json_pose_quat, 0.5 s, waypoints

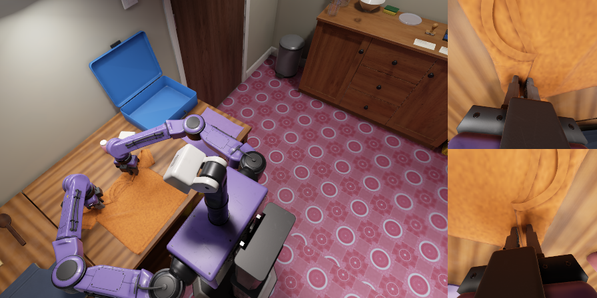R 590 -26 20, 0 0 -100, 88 48 1, 19. L 598 177 19, 0 0 -100, -87 49 0, 17. Base. Camera -128 196 1085, 33 -45 -83, -83 -56 -3
{"right": {"position": [0.590, -0.026, 0.020], "rotation": [0.001, 0.510, 0.860, 0.003], "gripper": 0.019}, "left": {"position": [0.598, 0.177, 0.019], "rotation": [0.001, 0.504, -0.864, 0.001], "gripper": 0.017}, "base": [0.000, 0.000, 0.000]}

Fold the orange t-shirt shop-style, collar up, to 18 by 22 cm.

{"right": {"position": [0.590, -0.025, 0.020], "rotation": [0.001, 0.506, 0.863, 0.003], "gripper": 0.010}, "left": {"position": [0.598, 0.177, 0.018], "rotation": [-0.003, 0.503, -0.864, 0.001], "gripper": 0.009}}
